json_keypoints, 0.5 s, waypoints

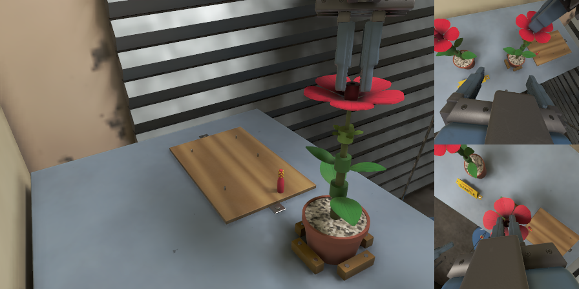R 611 -56 267, 29 19 -94, 54 -84 0, 14. L 536 91 258, 51 -48 -72, -69 -73 0, 94. Base. Camera 958 144 411, -51 -70 -50, -78 63 -7
{"right": {"points": [576.0, -78.7, 379.6, 601.3, -41.8, 266.9, 619.8, -70.8, 266.9]}, "left": {"points": [475.6, 148.9, 344.0, 497.1, 50.0, 257.9, 575.5, 132.7, 258.0]}, "base": [0.0, 0.0, 0.000]}

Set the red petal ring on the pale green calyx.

{"right": {"points": [575.1, -79.4, 351.8, 601.5, -44.2, 239.1, 617.9, -69.9, 239.1]}, "left": {"points": [475.4, 148.6, 344.1, 496.9, 49.8, 258.0, 575.4, 132.4, 258.1]}, "base": [0.2, 0.1, 0.000]}
